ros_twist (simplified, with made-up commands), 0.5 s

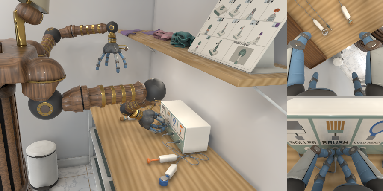R 804 -24 852, 85 -21 -48, -50 -61 -62, 12, tips 0 -15 174, 17 1 176, 1 16 176, -15 -1 175. L 638 451 1148, 0 0 -100, 0 -100 0, 195, tips 0 110 179, 110 0 179, 0 -110 179, -110 0 179. Base. Camera -25 -1166 1559, 48 81 -34, 87 -49 5

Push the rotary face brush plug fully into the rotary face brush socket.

right_twist: {linear: {x: 0.006, y: -0.003, z: 0.000}, angular: {x: -0.01, y: -0.07, z: 0.01}}
right_gripper: {position: 0.001}
right_thumb: {thumb_x: 0.000, thumb_y: 0.000, thumb_z: 0.000}
right_index: {index_x: 0.000, index_y: 0.000, index_z: 0.000}
right_middle: {middle_x: 0.000, middle_y: 0.000, middle_z: 0.000}
right_ring: {ring_x: 0.000, ring_y: 0.000, ring_z: 0.000}
left_twist: {linear: {x: 0.000, y: 0.000, z: 0.000}, angular: {x: 0.00, y: 0.00, z: 0.00}}
left_gripper: {position: 0.195}
left_thumb: {thumb_x: 0.000, thumb_y: 0.000, thumb_z: 0.000}
left_index: {index_x: 0.000, index_y: 0.000, index_z: 0.000}
left_middle: {middle_x: 0.000, middle_y: 0.000, middle_z: 0.000}
left_ring: {ring_x: 0.000, ring_y: 0.000, ring_z: 0.000}
cmd_vel: {linear: {x: 0.000, y: 0.000}, angular: {z: 0.000}}
